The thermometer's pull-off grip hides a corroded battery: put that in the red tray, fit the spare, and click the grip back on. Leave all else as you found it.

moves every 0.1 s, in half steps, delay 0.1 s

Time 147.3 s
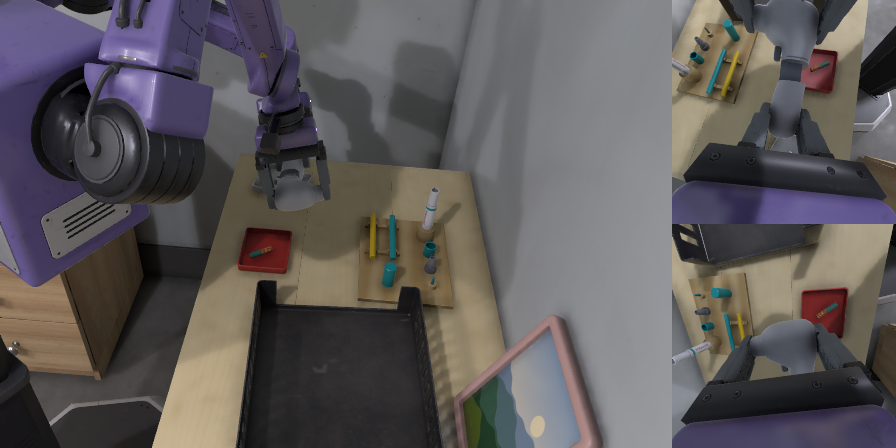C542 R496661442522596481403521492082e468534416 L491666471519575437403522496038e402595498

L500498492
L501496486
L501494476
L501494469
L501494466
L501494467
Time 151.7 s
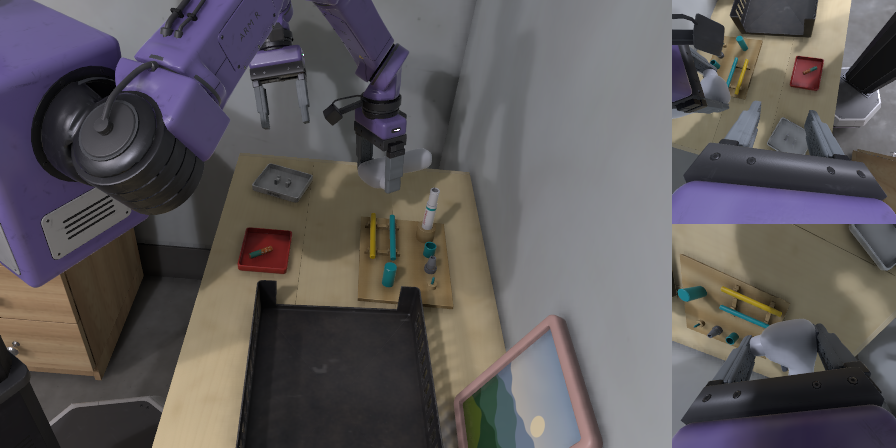C542 R532667470507599489456513589082e488555426 L487648479519575437403522497062e396584502

R575570557510568500500
R560576546508556500500
R536572530506538499500
R519560516504524499500
R507540508
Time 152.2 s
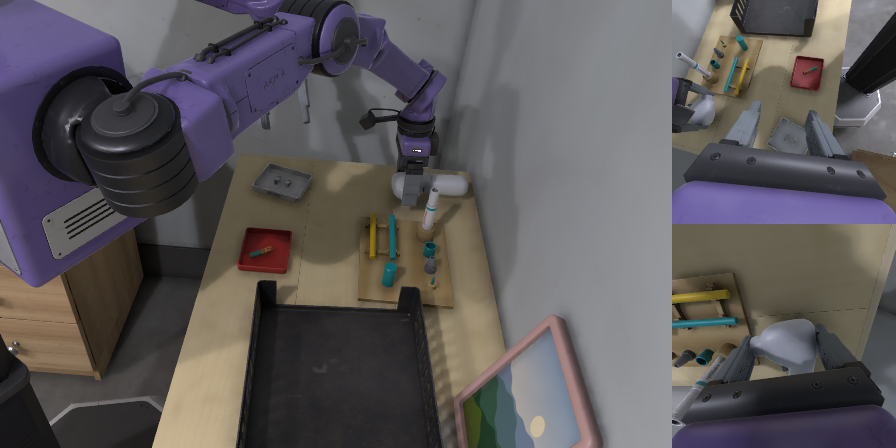C542 R547682480502600492499508600082e499582429 L487648479519575437403522497062e396584502

R500522502
R500508500
R498502500500500500512
hold
hold
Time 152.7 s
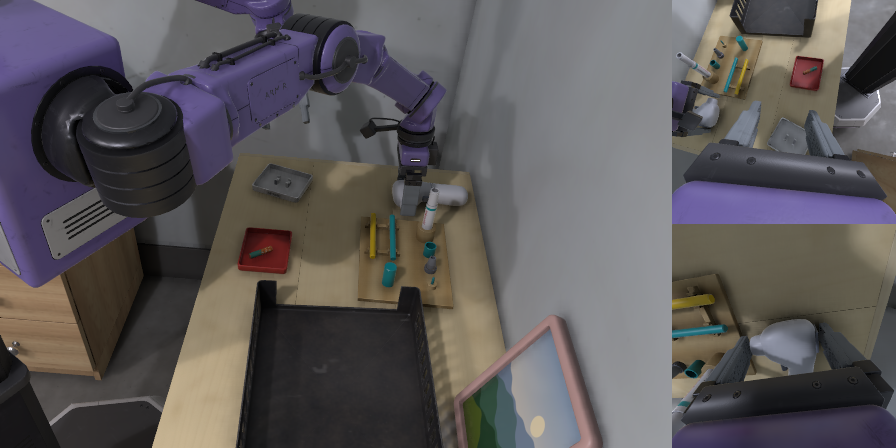C542 R547687480502600493502507600094e500588429 L487648479519575437403522497062e396584502

R500500500
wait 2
R500492500
R500480500
R500456500
R498436500
R498414500
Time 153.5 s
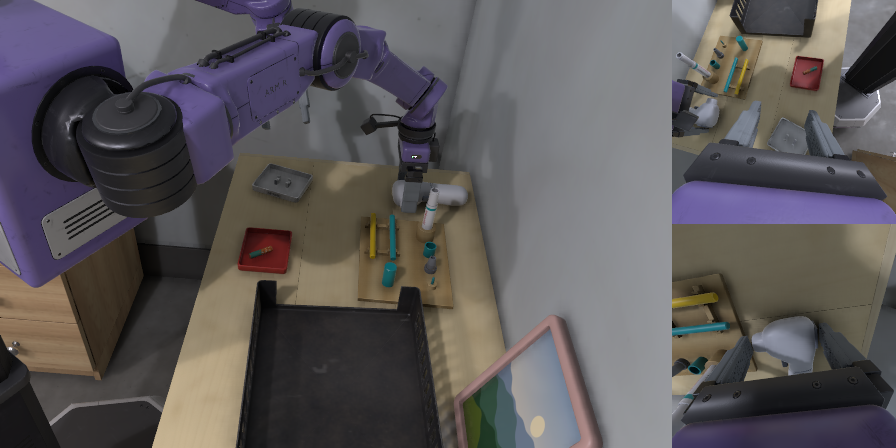C542 R547684480502600493502507600094e499586429 L487648479519575437403522497062e396584502

R498406500
R500418500
R500438500
R500466500
R500484500
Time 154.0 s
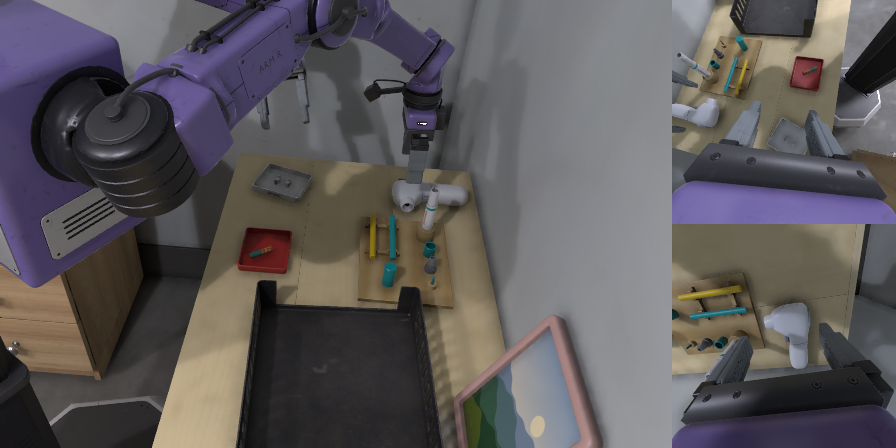C542 R547666480502600493502507600094e498572428 L487648479519575437403522497062e396584502

hold
hold
hold
hold
hold
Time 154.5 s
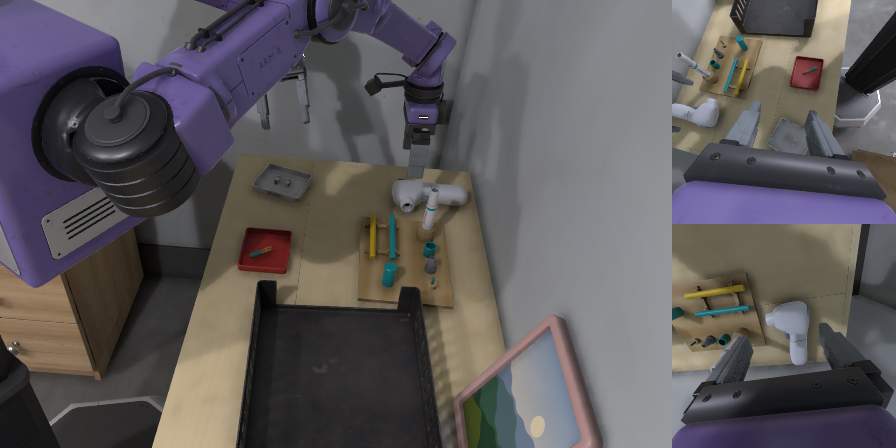C542 R547664480502600493502507600094e497571428 L487648479519575437403522497062e396584502

hold
hold
hold
hold
hold
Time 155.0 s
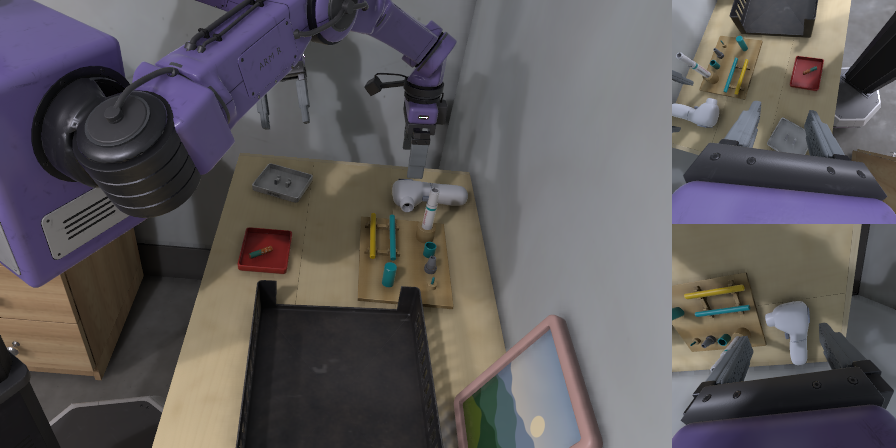C542 R547664480502600493502507600094e497571428 L487648479519575437403522497062e396584502

done
